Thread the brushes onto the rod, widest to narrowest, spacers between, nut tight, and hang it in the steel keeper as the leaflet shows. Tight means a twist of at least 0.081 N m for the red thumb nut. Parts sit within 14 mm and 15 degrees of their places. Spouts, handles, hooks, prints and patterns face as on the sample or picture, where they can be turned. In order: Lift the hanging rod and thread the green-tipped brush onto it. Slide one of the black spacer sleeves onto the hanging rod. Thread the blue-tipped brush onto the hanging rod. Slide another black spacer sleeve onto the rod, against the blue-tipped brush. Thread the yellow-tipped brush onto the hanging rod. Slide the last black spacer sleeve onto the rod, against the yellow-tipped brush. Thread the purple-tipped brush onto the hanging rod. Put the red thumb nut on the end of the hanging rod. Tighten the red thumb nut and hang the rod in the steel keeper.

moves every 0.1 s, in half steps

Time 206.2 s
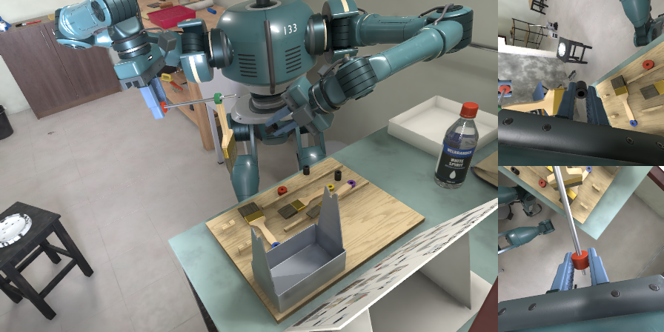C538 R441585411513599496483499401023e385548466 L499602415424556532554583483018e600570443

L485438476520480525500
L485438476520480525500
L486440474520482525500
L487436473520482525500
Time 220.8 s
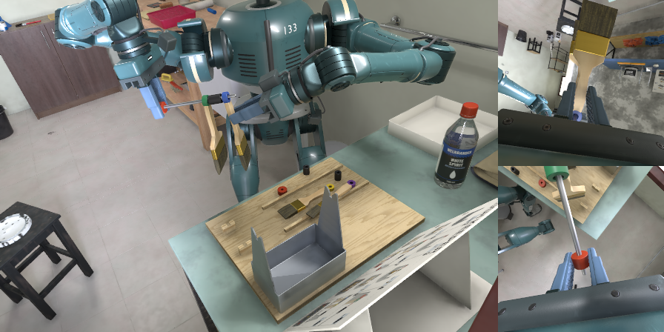C538 R441585411513599496483499401023e385548466 L479588404410542515483500401019e589583436

L471504505
L485502502
hold
hold
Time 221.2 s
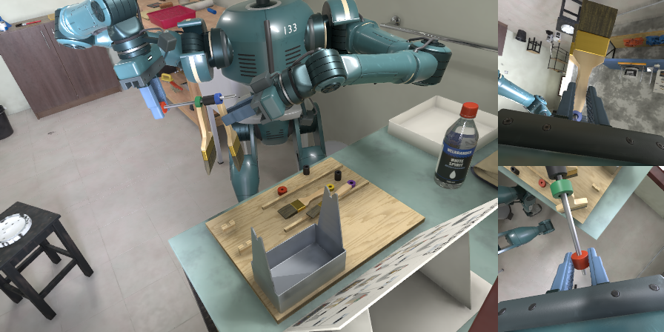C538 R441585411513599496483499401023e385548466 L477588404410542515484500401019e587583435

hold
hold
hold
hold
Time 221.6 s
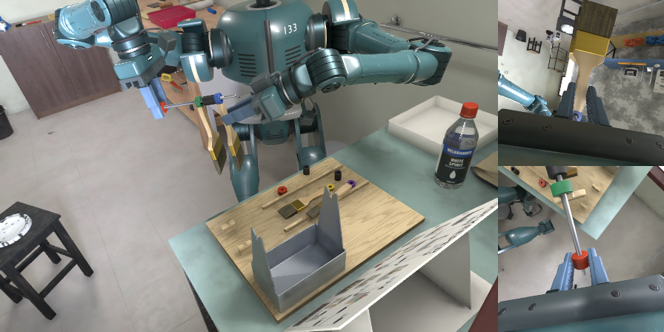C538 R441585411513599496483499401023e385548466 L477588404410542515484500401019e587583435

hold
hold
hold
hold
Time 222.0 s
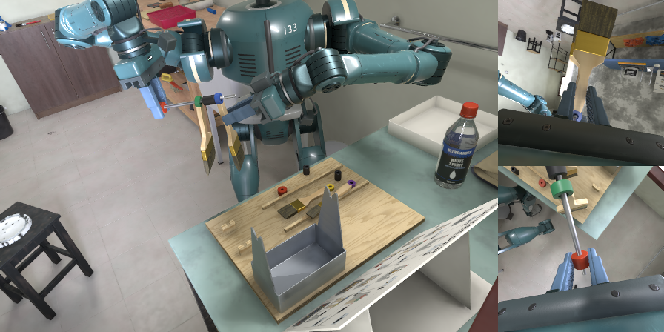C538 R441585411513599496483499401023e385548466 L477588404410542515484500401019e587583435

hold
hold
hold
hold
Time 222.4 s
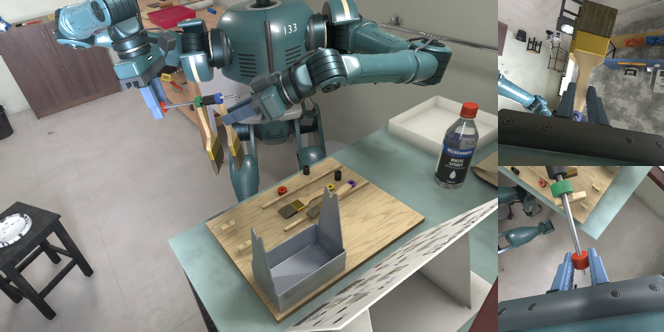C538 R441585411513599496483499401023e385548466 L477588404410542515484500401019e587583435

L500500500500500500514
hold
hold
hold
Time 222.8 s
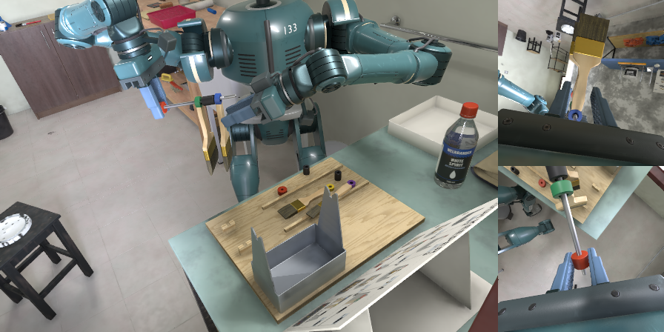C538 R441585411513599496483499401023e385548466 L477588404410542515484500401033e587583435

L503500499
L513498499
L531496496
L554496494498500499500e538498515
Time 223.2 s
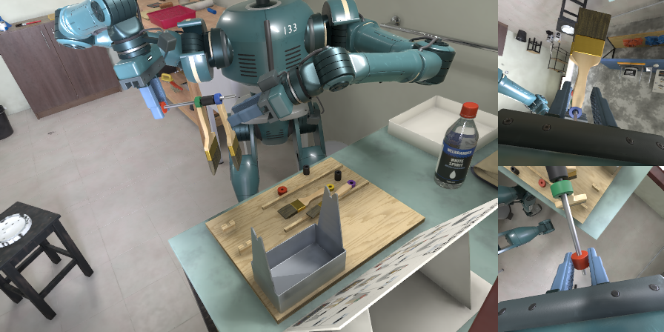C538 R441585411513599496483499401023e385548466 L481587404410542515484499401033e589584436

L567506500497502493503e545494522
L558532521495506482500e539492520
L543556540491510473500e531488518
L532566547489510469500
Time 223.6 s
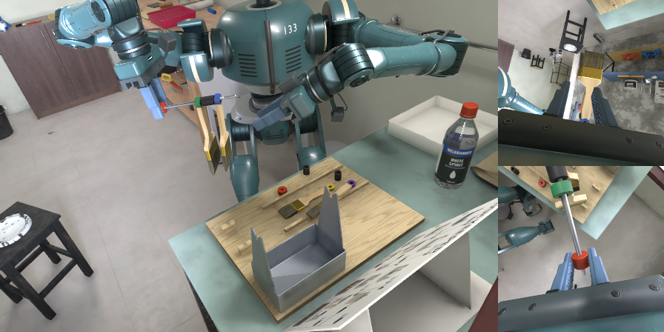C538 R441585411513599496483499401023e385548466 L493596409418555516478497402036e598582441

L528566549487510468500
L527568551487510468500
L528566549488510466500
L529566547488510466500
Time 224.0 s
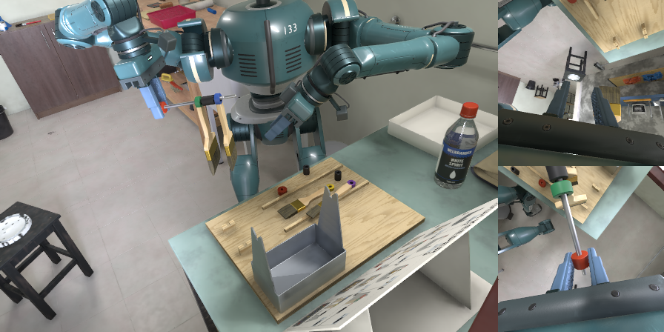C538 R441585411513599496483499401023e385548466 L499610420436575515470494405036e601578443

L529566547488510466503
L532564547487512468500
L534562548487512468500e499478502
L535562546490510467500
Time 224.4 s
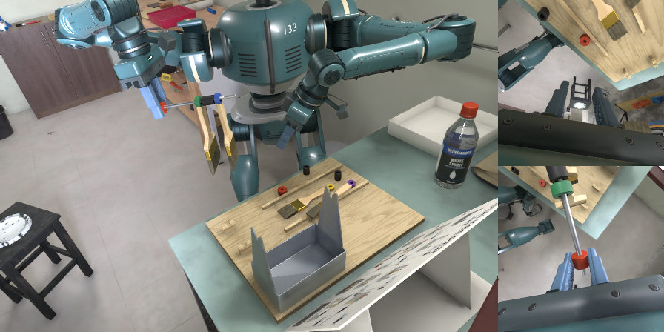C538 R441585411513599496483499401023e385548466 L506625430457590512461493408039e602575444

L535562546490510467500
L536562544487510468500
L539560544487510468503
L539560544488510466500
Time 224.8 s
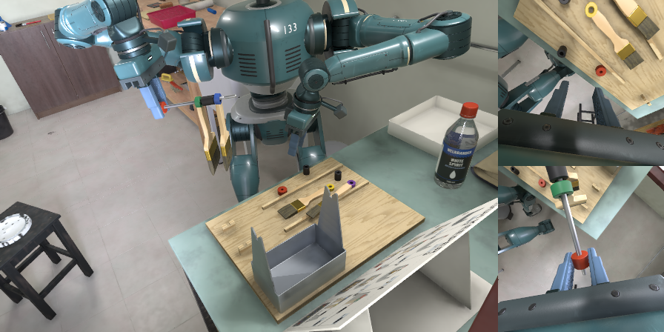C538 R441585411513599496483499401023e385548466 L515638440481598506453496412042e599572442

L537564543489510469500
L531568537490508475500e467504481
L523566527494506480500
L512548515496504488500
